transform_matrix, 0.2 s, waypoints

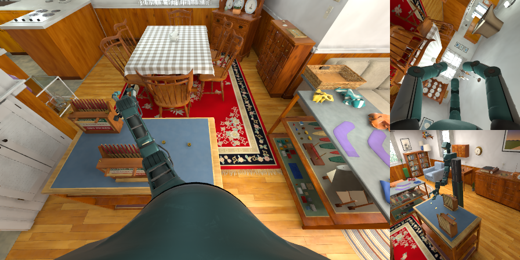R 688 388 1212, 87 49 -11, 10 4 99, 36, tips 0 -26 152, 23 13 152, -23 13 152. Base. Camera 99 1 1692, 59 1 -81, 1 -100 0
matrix: -0.488 0.104 0.866 0.688 0.872 0.038 0.487 0.388 0.018 0.994 -0.110 1.212; gripper: 0.036; thumb: 0.000 -0.026 0.152; index: 0.023 0.013 0.152; middle: -0.023 0.013 0.152
base: 0.000 0.000 0.000

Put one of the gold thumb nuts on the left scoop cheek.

matrix: -0.589 0.055 0.806 0.683 0.800 0.177 0.573 0.379 -0.111 0.983 -0.148 1.192; index: 0.023 0.014 0.152
base: 0.001 0.000 0.000
